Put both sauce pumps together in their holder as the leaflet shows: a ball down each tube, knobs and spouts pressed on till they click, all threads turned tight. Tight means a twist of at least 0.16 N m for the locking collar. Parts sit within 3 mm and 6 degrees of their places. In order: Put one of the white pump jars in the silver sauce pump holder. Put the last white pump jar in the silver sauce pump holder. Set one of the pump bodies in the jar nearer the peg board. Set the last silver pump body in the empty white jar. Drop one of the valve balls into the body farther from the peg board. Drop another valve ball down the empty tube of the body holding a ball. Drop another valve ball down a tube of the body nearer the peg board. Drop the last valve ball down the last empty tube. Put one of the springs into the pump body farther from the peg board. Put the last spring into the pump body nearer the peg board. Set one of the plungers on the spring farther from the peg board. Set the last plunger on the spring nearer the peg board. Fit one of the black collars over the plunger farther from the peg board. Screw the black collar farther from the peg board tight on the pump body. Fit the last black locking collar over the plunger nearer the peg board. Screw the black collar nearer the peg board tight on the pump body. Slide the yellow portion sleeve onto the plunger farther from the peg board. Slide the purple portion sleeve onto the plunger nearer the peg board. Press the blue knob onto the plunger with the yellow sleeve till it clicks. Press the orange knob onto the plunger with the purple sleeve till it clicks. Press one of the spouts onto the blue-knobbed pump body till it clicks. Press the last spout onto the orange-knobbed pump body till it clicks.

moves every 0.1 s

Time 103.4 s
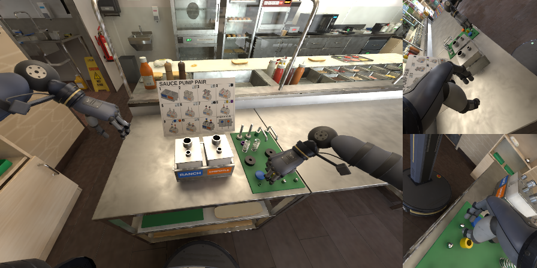C544 R575623313500600500404500471020t514529624i524564626m507564626r490540566l479540560e635563256 L426578331500600500400500496044t515483624i523424626m506423625r490460566l479461559e367546265

R500515500
R500515500
R500512500e499500502
hold
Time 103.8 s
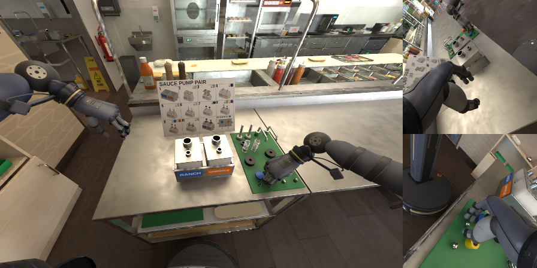C544 R575630313500600500404500471020t514529624i524564626m507564626r490540566l479540560e634565257 L426578331500600500400500496044t515483624i523424626m506423625r490460566l479461559e367546265

hold
hold
hold
Rt501505500i500494500m500494500
hold
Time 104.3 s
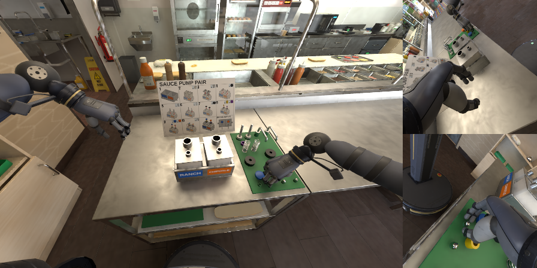C544 R575630313500600500404500471015t515531624i524562626m507562626r490540566l479540560e634565257 L426579331500600500400500496044t515483624i523424626m506423625r490460566l479461559e367546265

Rt500505500i500494500m500494500
Rt500504500i500494500m500494500
Rt500504500i500494500m500494500
Rt500499500i500494500m500494500
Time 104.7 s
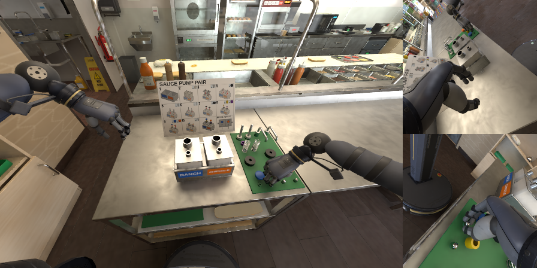C544 R575630313500600500404500471006t515534625i524555626m507556627r490540566l479540560e634565257 L426579331500600500400500496044t515483624i523424626m506423625r490460566l479461559e367546265

Rt500503499i499498499m500498499
Rt501508497i499497498m499497497r500501498l500500498
R500495500t501510497r500500497
R498485500t501508498i500498499l501500497
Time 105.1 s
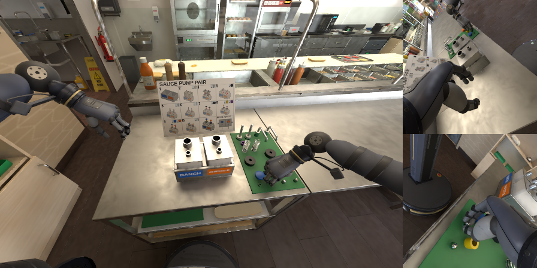C544 R574628313500600500404500471004t515535624i524555625m506555625r490540564l478540558e634565257 L426579331500600500400500496044t515483624i523424626m506423625r490460566l479461559e367546265

R490474502500502500500t500505499m500498499r500500497
R477467504500505500500r500500497l501500498
R465466505500508500500i499497499l500500498
R458469507500510500500r500501498l500500498
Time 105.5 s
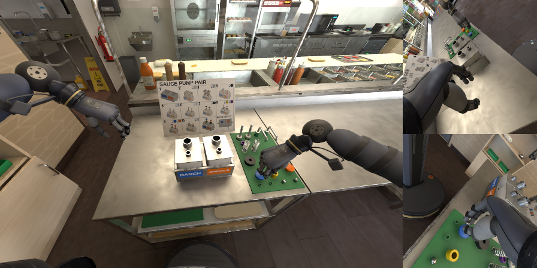C544 R563614315500600500402500480005t515535624i524555626m506555625r490540561l479540556e634563260 L426579331500600500400500496044t515483624i523424626m506423625r490460566l479461559e367546265

R455471508500511500500
R454471508500511500500e488495527
R453472508500511500500e486494529
R452473507500511501500e483492531
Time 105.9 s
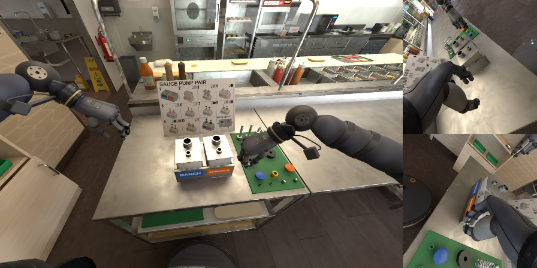C544 R542602319501600500400501496005t515535624i524555626m506555625r490541560l479540555e628561272 L426579331500600500400500496044t515483624i523424626m506423625r490460566l479461559e367546265

R451476507500511501500e479493533
R450481508500512500500e475493535
R449485509500512500500
R448488509500512501500
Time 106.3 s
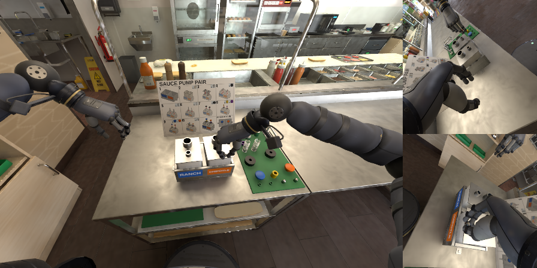C544 R520594322501600499401501514005t515535624i524555626m506555625r490541560l479540555e617557287 L426578331500600500400500496044t515483624i523424626m506423625r490460566l479461559e367546265

R447490509501513501500t500506498m500497499r500501499l500501499
R447490509501513500500t500507498i499496499
R449493508500512500500r500501498l500501498
R452498508500512501500
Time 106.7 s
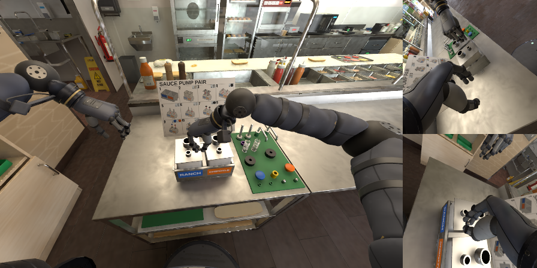C544 R497590326501600499405501532004t515536624i524555626m506556626r490542559l478541553e599554302 L426578331500600500400500496044t515483624i523424626m506423625r490460566l479461559e368546265

R463505506501509501500r500501498e470495516
R481513503501505500500e482502508
R494514501e495508502
R500508500t500505499e499505500
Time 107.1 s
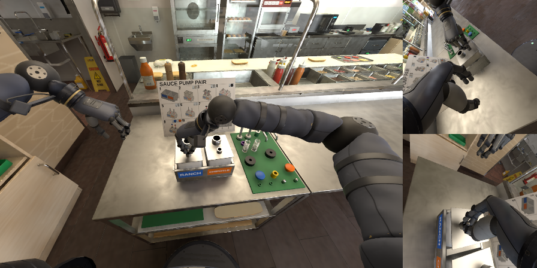C544 R489595327500600500408500539004t515536624i524555626m506556626r490542557l478541553e590555306 L426578331500600500400500496044t515483624i523424626m506423625r490460566l479461559e367546265

Rt500504499i499497499m500497499r500500501
R500500500l501500501
Ri499498499m500498499
Rr500499501
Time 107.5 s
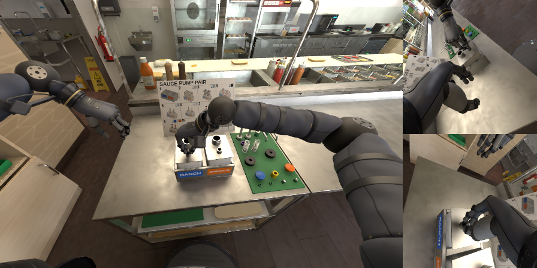C544 R489595328500600500408500539005t515535624i524555626m506555626r490542558l479541553e590555306 L426579331500600500400500496044t515483624i523424626m506423625r490460566l479461559e368546265

hold
R500501501
R500502501
hold
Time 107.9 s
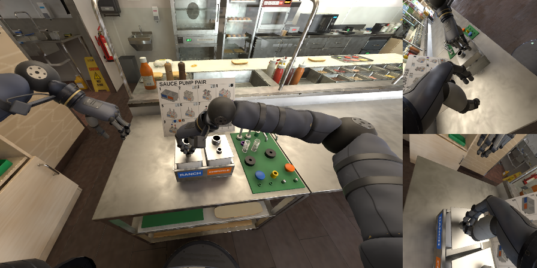C544 R489595328500600500408500539005t515535624i524555625m506556626r490541559l479541553e590555306 L426578331500600500400500496044t515483624i523424626m506423625r490460566l479461559e367546265

hold
Rt500504499
Rt500501500i500499500m500499500
Rt500499500i500501500m500501500
Rt500498500i500502500m500502500
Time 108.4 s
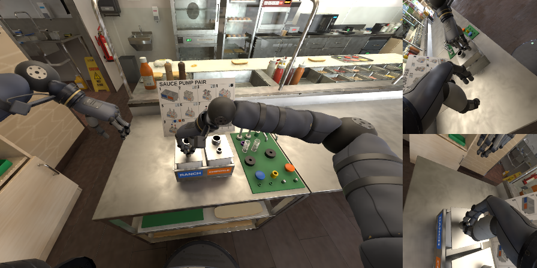C544 R489595328500600500408500539007t515534625i524556626m506556626r490541559l479541553e590555306 L426578331500600500400500496044t515483624i523424626m506423625r490460566l479461559e367546265

Rt500497500i500504500m500504500
Rt500496500i500505500m500505500
Rt500496500i500507500m500508500r500500502l500499502
Rt500498500m500508500r500499505l500499504
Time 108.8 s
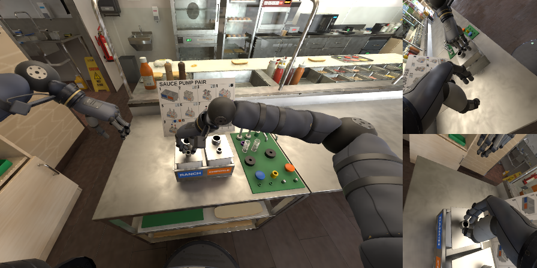C544 R489596328500600500408500539017t514530625i524562626m506563625r490541560l479540554e590555306 L426578331500600500400500496044t515483624i523424626m506423625r490460566l479461559e367546265

Rm500504500l500499504
Ri500501500m499500500r500499504l500499504
R501498500t501500500m500498500l500500502
R503490500r500500502
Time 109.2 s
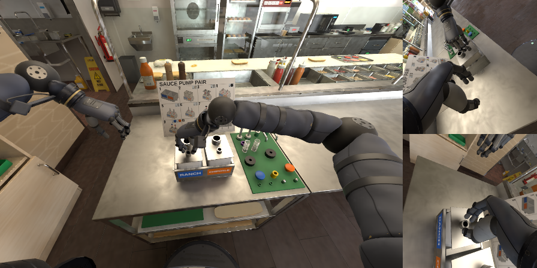C544 R489595328500600500408500539019t515529625i524564626m506564625r490540565l478539559e590555306 L426578331500600500400500496044t515483624i523424626m506423625r490460566l479461559e367546265

R509483499500498500500l500500501
R526487496500495500500
R542495494500492500500
R551501494500490500500
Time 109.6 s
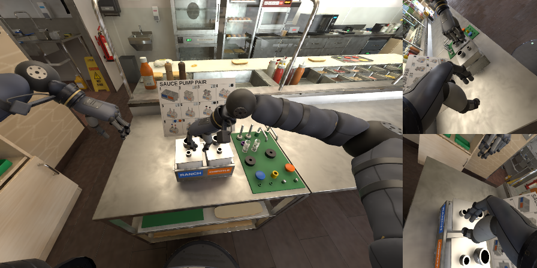C544 R502590326500600501405500530019t515529625i524564626m506564625r490540566l478539560e600554302 L426579331501600500400500496044t515483624i523424626m506423625r490460566l479461559e368546265

R554505493500489500500
R553507493499489500500e542505466
R552508493499489500500
R552511493499489500500
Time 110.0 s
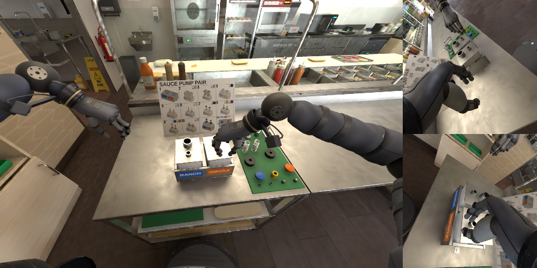C544 R523593323500600500401500516019t515529625i524564626m506564625r490540566l478539560e617557287 L426579331500600500400500496044t515483624i523424626m506423625r490460566l479461559e367546265

R553513493500490499500
R552515493500490499500
R551517493499489500500
R550518494499489500500
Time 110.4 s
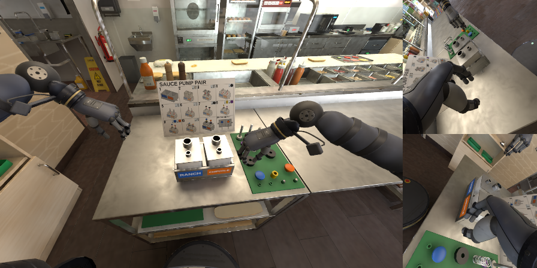C544 R546600320499600500400499500019t515529625i524564626m506564625r490540566l478539560e629560271 L426579331500600500400500496044t515483624i523424626m506423625r490460566l479461559e367546265

R550518494500490499500
R551518494500490499500e513497473
R551518494500490499500e510496477
R550518494500490500500e507498481
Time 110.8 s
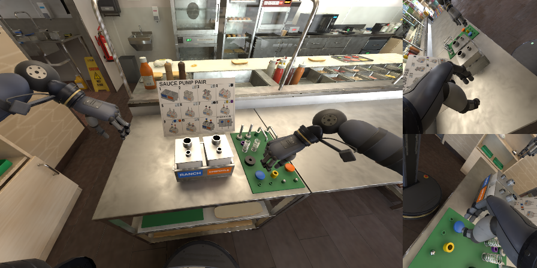C544 R571608317500600501402500483019t515529625i524564626m506564625r490540566l478539560e634559259 L426578331500600500400500496044t515483624i523424626m506423625r490460566l479461559e367546265

R548519493499490500500e506500482
R541522494500491499500e504500487
R531525496500493499500
R518524498
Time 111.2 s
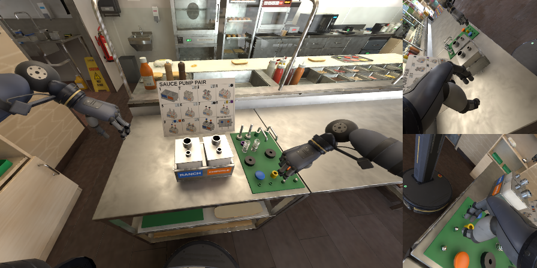C544 R587619315500600500404500471019t515529625i524564626m506564625r490540566l478539560e636560253 L426579331500600500400500496044t515483624i523424626m506423625r490460566l479461559e367546265

R507520499
R501511500500499499500
R500504500
hold
hold
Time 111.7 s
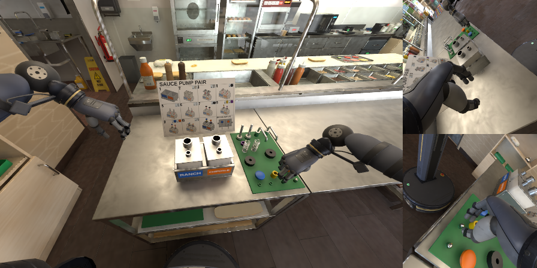C544 R588623314500600500404500470019t515529625i524564626m506564625r490540566l478539560e636561253 L426579331500600500400500496044t515483624i523424626m506423625r490460566l479461559e367546265

R500507500
R501514500
R501516500
R500514500
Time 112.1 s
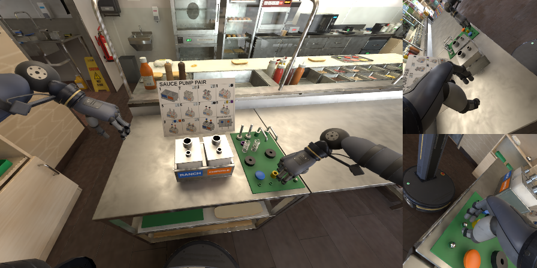C544 R589628314500600500404500471019t515529625i524564626m506564625r490540566l478539560e636563254 L426579331500600500400500496044t515483624i523424626m506423625r490460566l479461559e367546265

R499509500
hold
hold
hold
Rt500506500i500494500m500495500
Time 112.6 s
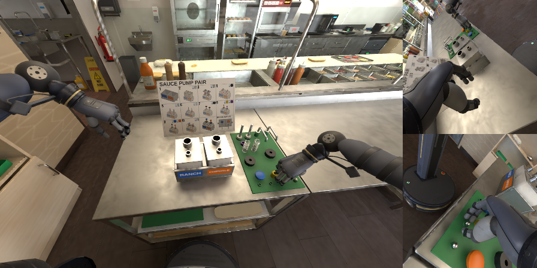C544 R588630315501600500404500470019t515530625i524564626m506564625r490540566l478539560e635564254 L426579331500600500400500496044t515483624i523424626m506423625r490460566l479461559e367546265

hold
Rt500506500i500494500m500495500
Rt500505500i500494500m500494500
Rt500501500i500494500m500495500
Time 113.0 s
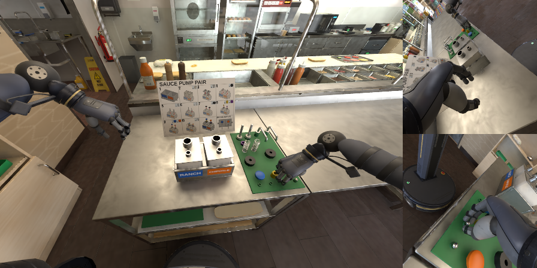C544 R588630315501600500404500470007t515535625i524557626m507557626r490540566l478539560e635564254 L426579331500600500400500496044t515483624i523424626m506423625r490460566l479461559e367546265

Ri500493500m500494500
Rt500505498i499498499m500498499
Rt501511497i499497498m500497498r500500498l501500498
R500495500r500500497
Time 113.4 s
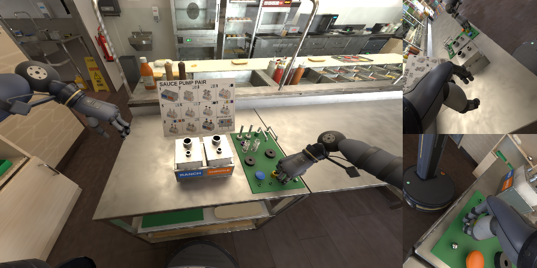C544 R588630314501600500404500470004t515536625i524554627m507556626r490540565l479539559e635564254 L426579331500600500400500496044t515483624i523424626m506423625r490460566l479461559e367546265

R499487501500501500500l501500497
R491479504500503500500t500508498m499496498r500500497
R479474508500506500500i499496498r500500497l500500497
R468473513500508500500
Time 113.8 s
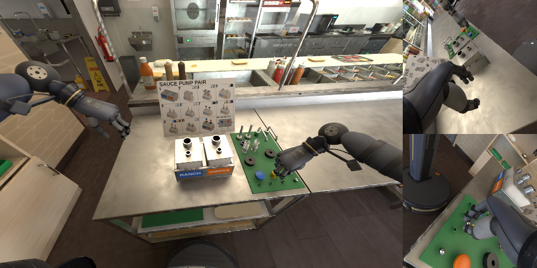C544 R582620317501600500403501477004t515537625i524555626m506556626r491540561l479539556e635562255 L426579331500600500400500496044t515483624i523424626m506423625r490460566l479461559e367546266

R462475516500510500500r500500497l500500498
R459477517500512501500l500501498e493497520
R459478517500512501500
R459478516500511500500r499501498
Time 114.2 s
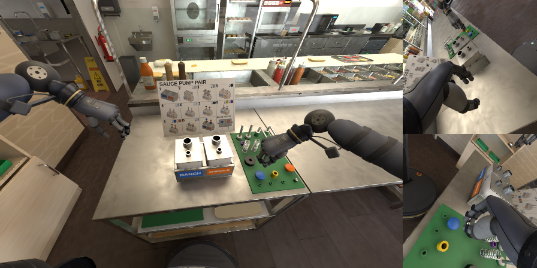C544 R564610325500600499400500494003t515537625i524555625m506556626r491540559l479540553e632561263 L426579331500600500400500496044t515483624i523424626m506423625r490460566l479461559e367546265

R458478516500512500500
R458478517501512500500l500501499
R459478517501512500500
R459478517500512500500r500502499e482492529
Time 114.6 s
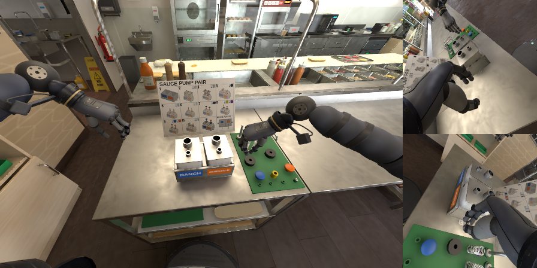C544 R546600332501600500401501512003t515537625i524555625m506556626r490541558l478541552e626561275 L426579331500600500400500496044t515483624i523424626m506423625r490460566l479461559e367546265

R459478517500512501500e480490529
R459478517500511501500e479489528
R458479516500511500500
R460482516500512500500
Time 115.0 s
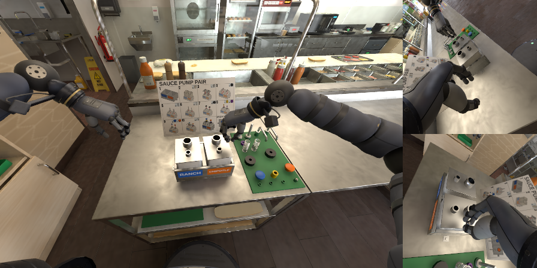C544 R527590340501600499404501529003t515537625i524555625m506556626r490543557l478541552e616555289 L426578331500600500400500496044t515483624i523424626m506423625r490460566l479461559e367546265

R462488515501511500500
R472499511501508500500
R486510506
R497512502
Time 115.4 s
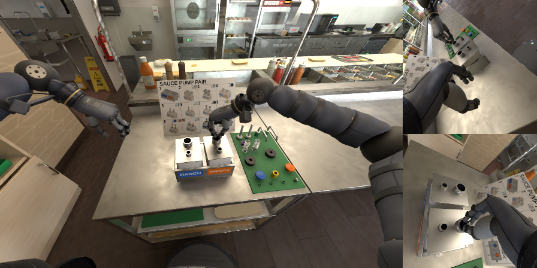C544 R517591344501600499408501538003t515537625i524555625m506556626r490543557l478541552e607554296 L426578331500600500400500496044t515483624i523424626m506423625r490460566l479461559e368546265

R501506500500501501500
hold
R500500499501500500500
hold
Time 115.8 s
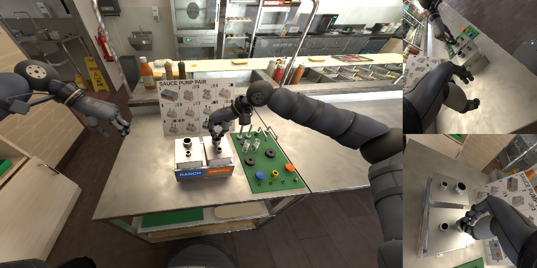C544 R517592344500600500408500539003t515537625i524555625m506556626r490543557l478541552e608555296 L426578331500600500400500496044t515483624i523424626m506423625r490460566l479461559e368546265

hold
R500500500t500504499i499498500m500498499
Rt499500500i500499500m500499500
Rt500498500i500501500m500502500
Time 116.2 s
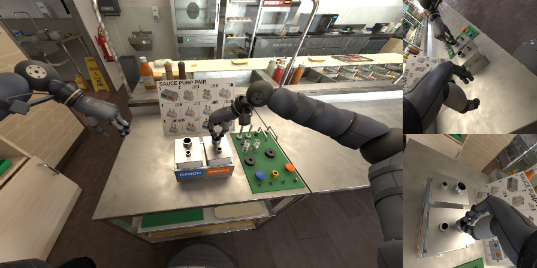C544 R517592344500600500408500539005t515536625i524555626m506557626r490543557l478541552e607555296 L426578331500600500400500496044t515483624i523424626m506423625r490460566l479461559e367546265

Rt500497500i500503500m500503500
Rt500496500i500505500m500504500
Rt500494500i500507500m500506500r500500502l500500502
Rt500496500r500498503l500500503
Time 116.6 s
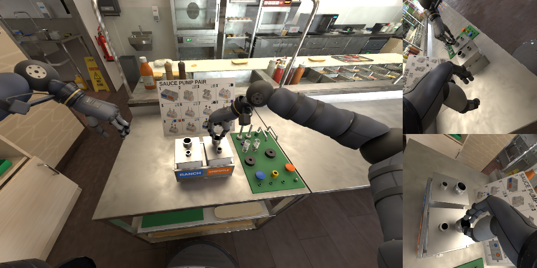C544 R517592344500600500408500539015t515531625i524561626m506562626r490542558l478541553e607555296 L426578331500600500400500496044t515483624i523424626m506423625r490460566l479461559e367546265

Rr500497504l500500503
Rr500499503l501498505
Ri499501500r500500502l501498503
Rr500500502l501499503
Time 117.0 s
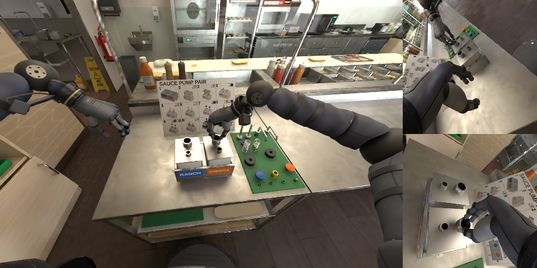C544 R517592344500600500408500539019t515530625i524564626m506564626r490541562l479539558e607555296 L426578331500600500400500496044t515483624i523424626m506423625r490460566l479461559e367546265

Rr500500502
R502495499r500500502l500500502
R506486498r500500502
R517487494r500500502
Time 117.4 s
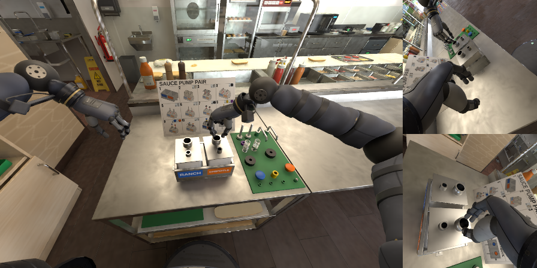C544 R519588343500600500408500539019t515530625i523564626m506564626r490540564l478539560e608554295 L426578331500600500400500496044t515483624i523424626m506423625r490460566l479461559e368546265

R533499489r500500502
R545509486e532504469
R550514484e535503462
R550516483
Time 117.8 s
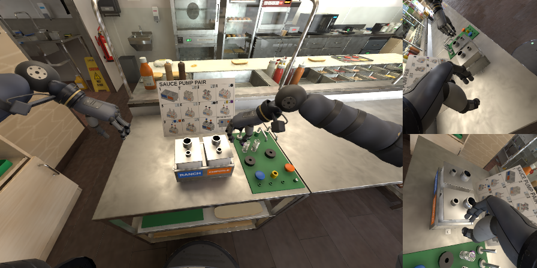C544 R539593337500600500408500539019t515530625i523564626m506564626r490540566l478539560e621555283 L426578331500600500400500496044t515483624i523424626m506423625r490460566l479461559e367546265

R549517484
R548516484
R548517484
R549517484
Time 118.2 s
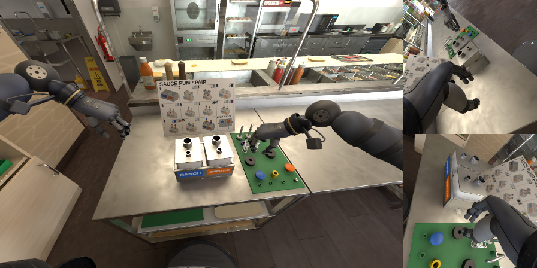C544 R560601330500600500408500539019t515530625i523564626m506564626r490540566l478539560e633557264 L426578331500600500400500496044t515483624i523424626m506423625r490460566l479461559e367546265

R550517484
R549517484
R549516484
R549516484
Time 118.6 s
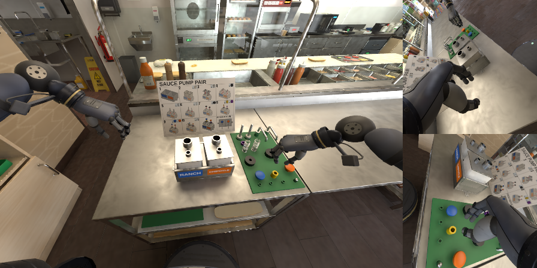C544 R582608322500600500408500539019t515530625i523564626m506564626r490540566l478539560e638556246 L426578331500600500400500496044t515483624i523424626m506423625r490460566l479461559e367546265

R549517484
R544519485
R536523488
R525524492
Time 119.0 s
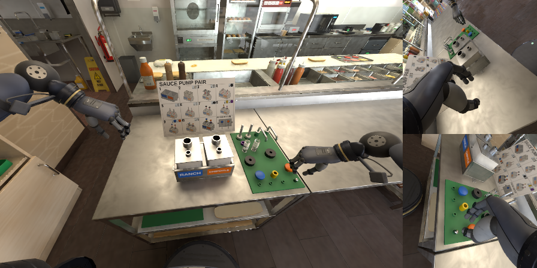C544 R600617317500600500408500539019t515530625i523564626m506564626r490540566l478539560e640553235 L426578331500600500400500496044t515483624i523424626m506423625r490460566l479461559e367546266

R512523496
R504516499
R500507500
hold
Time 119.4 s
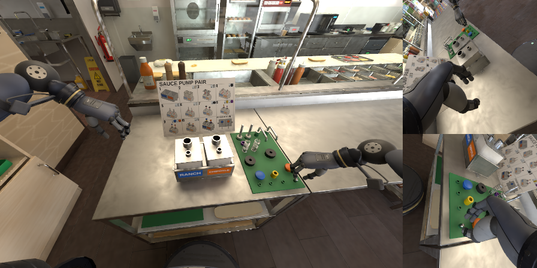C544 R602623316500600500408500539019t515530625i523564626m506564626r490540566l478539560e640553235 L426578331500600500400500496044t515483624i523424626m506423625r490460566l479461559e367546265

hold
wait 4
R499499501
hold
R500500500
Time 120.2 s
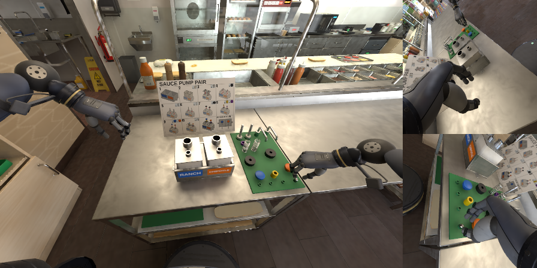C544 R602622316500600500408500539019t515530625i523564626m506564626r490540566l478539560e640554235 L426578331500600500400500496044t515483624i523424626m506423625r490460566l479461559e367546265

hold
R500504500
R500511500
R500516500
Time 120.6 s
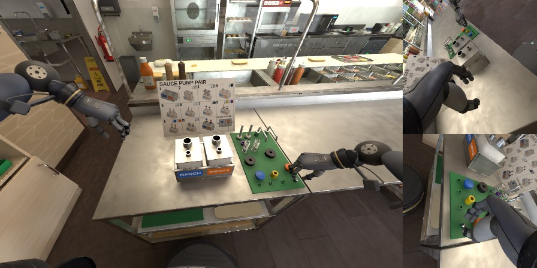C544 R602626316500600500408500539019t515530625i523564626m506564626r490540566l478539560e640554236 L426578331500600500400500496044t515483624i523424626m506423625r490460566l479461559e367546265

R500516500
R500512499
hold
hold
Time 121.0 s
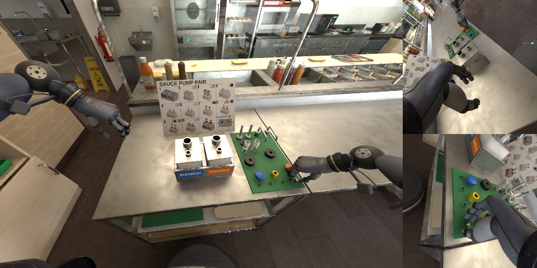C544 R602630316500600500408500539019t515530625i523564626m506564626r490540566l478539560e640555237 L426578331500600500400500496044t515483624i523424626m506423625r490460566l479461559e367546265

hold
Rt500507500i500494500m500494500
hold
Ri500494500m500494500
Rt500506499i500494499m500494499
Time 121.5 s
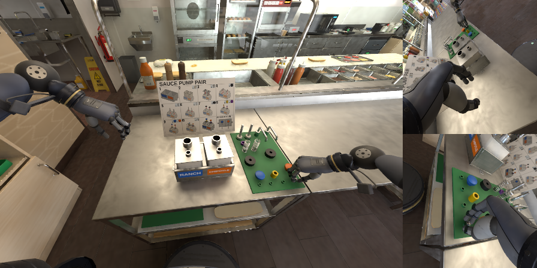C544 R602630316500600500408500539008t515535625i523558626m506558626r490540566l478539560e639555237 L426578331500600500400500496044t515483624i523424626m506423625r490460566l479461559e367546265

Rt500501499i500494499m500494499
Ri500494500m500499499
Rt500505499i500499500m500498499
Rt501511497i499500499m500497498r500500498l500500498
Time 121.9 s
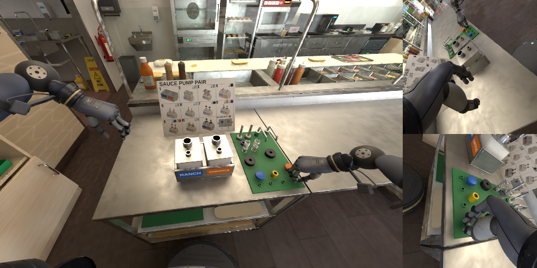C544 R602630316500600500408500539006t515534625i524554626m506557626r490540566l478539560e640555237 L426578331500600500400500496044t515483624i523424626m506423625r490460566l479461559e367546265

R499495500r500500497l501500497
R498486501t501507498
R489478503i500497499r500500497l501500497
R475474505t499505499r500500497
